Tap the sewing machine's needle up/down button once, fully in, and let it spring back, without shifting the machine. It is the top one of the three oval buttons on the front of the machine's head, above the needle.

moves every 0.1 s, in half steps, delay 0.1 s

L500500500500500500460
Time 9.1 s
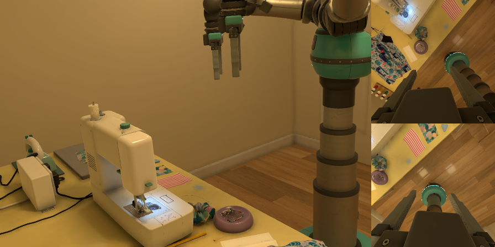C518 R521562579501600500519499598080e555507637 L528547506499600500519500598080e584486468

L492508496498496504460
L478518493499492510460
L463532490497486516460
L451544485495482522460
L445548485496480526460
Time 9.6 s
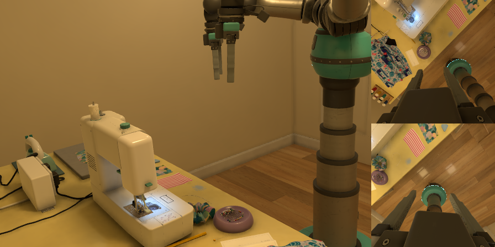C518 R521562579501600500519499598080e555507637 L522553504490599497510504599044e584487468

L445550485496478526460
L445550485494476526500
L445548483494478526500
L445548483494478528500
L445546481494478528500
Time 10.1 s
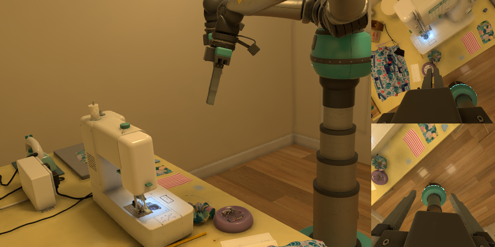C518 R521562579501600500519499598080e555507637 L506566500467594488488509599000e579489469

L445546481496478526500
L443544481496478526500
L443544479494478528500
L445542477494478528500
L444540473496478528500
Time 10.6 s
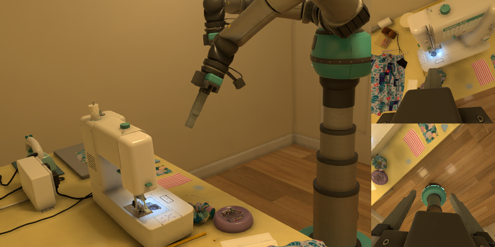C518 R521562579501600500519499598080e555507637 L491579495449582474465508593000e567493474

L442538471496478528500
L446534471495478524500
L454526475495482522500
L465516478495486518500e470516528
L475510481497490512500e475508526
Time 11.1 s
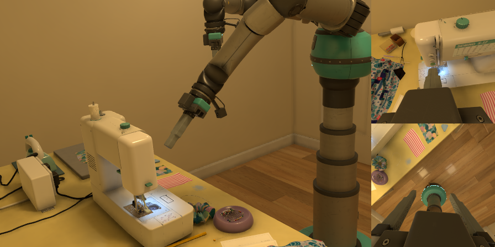C518 R521562579501600500519499598080e555507637 L477589488438568460447502585000e555502481

L483506489498494508500e487504515
hold
hold
hold
hold
hold
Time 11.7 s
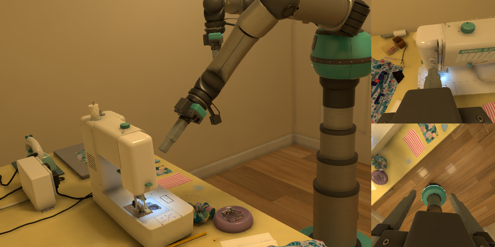C518 R521562579501600500519499598080e555507637 L474590486436564457444500583000e552503485

L496500498
L492500494
L492502494
L492504496
L492502496
L492502494
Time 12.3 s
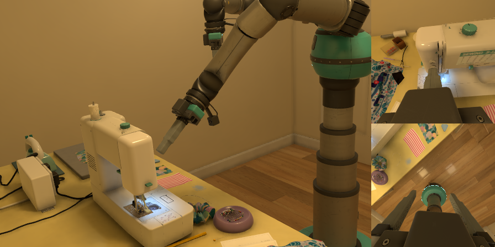C518 R521562579501600500519499598080e555507637 L472590485436564457444500583000e551504486

L494500494
L494500494
L492500494
L492502496
L494500496
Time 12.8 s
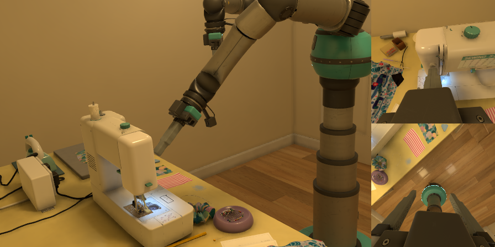C518 R521562579501600500519499598080e555507637 L470590483436564457444500583000e551505486

L496500496
L496500496
hold
L496500496
L494500496
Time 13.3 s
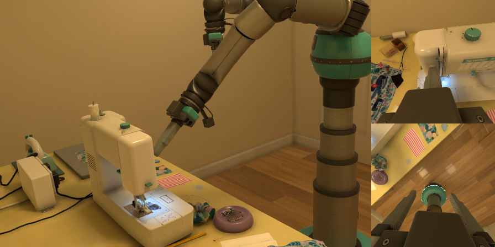C518 R521562579501600500519499598080e555507637 L469590483436564457444500583000e550505486

L494500496
L494500494
L500500498
hold
hold
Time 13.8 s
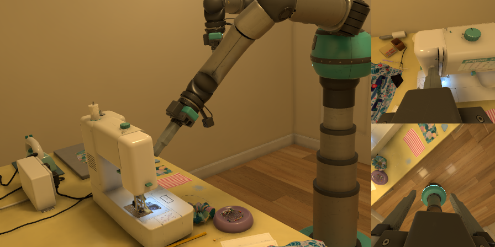C518 R521562579501600500519499598080e555507637 L469590483437564457444500583000e550505486

hold
hold
hold
L510500505
L523498515
L527492516
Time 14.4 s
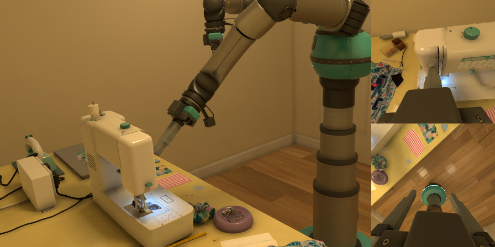C518 R521562579501600500519499598080e555507637 L471590484437564457444500583000e551505486

L523488517
L515494509
L504498502
hold
hold
L517492513500500500540
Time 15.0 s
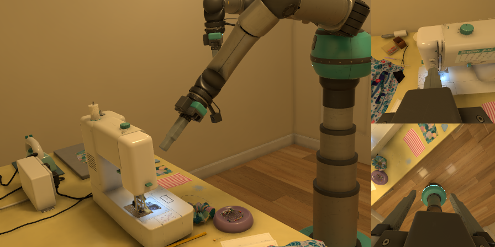C518 R521562579501600500519499598080e555507637 L475589486436564457444500583000e552503484

L534484524500500500540
L548474533500500500540
L556466539500500500540
L558458539500500500540
L554456537500500500540
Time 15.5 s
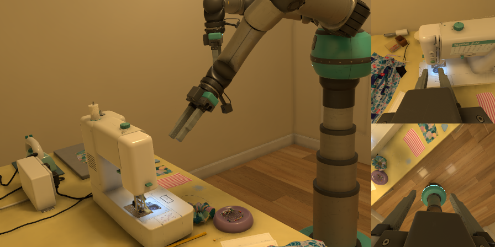C518 R521562579501600500519499598080e555507637 L485583493436564457444500583028e556499482

L544460531500500500540
L531468522500498498534
L517482511
hold
L500500500
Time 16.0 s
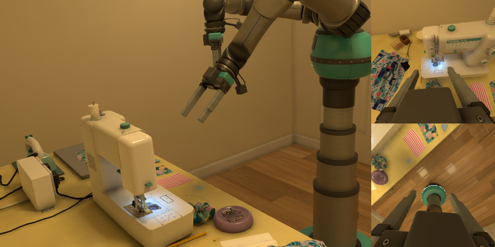C518 R521562579501600500519499598080e555507637 L495574500437564457444500583073e560493480

hold
hold
hold
hold
hold
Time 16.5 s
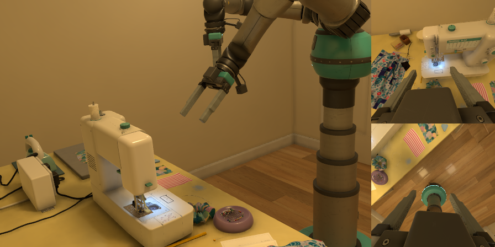C518 R521562579501600500519499598080e555507637 L495573500437565457444500583080e560493480

hold
hold
hold
hold
hold
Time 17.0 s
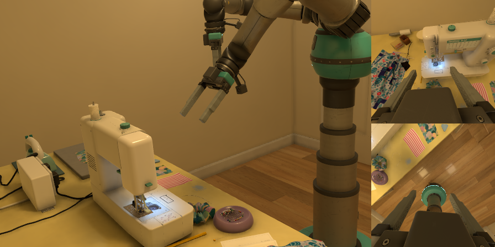C518 R521562579501600500519499598080e555507637 L495573500437565457444500583080e560493480

done
